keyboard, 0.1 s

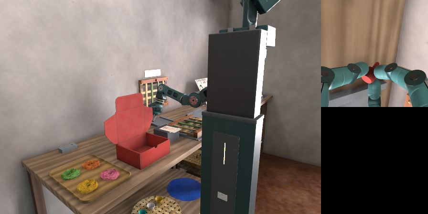R -106 410 1398, -60 71 36, -25 -60 76, 13, tips 0 -18 151, 7 4 150, -16 9 151. Base. Camera 492, -1 23 97, 100 3 0

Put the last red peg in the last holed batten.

> d11 f1 w9 i4 q5 l3 x13 index -1 0 0 middle 1 0 -1
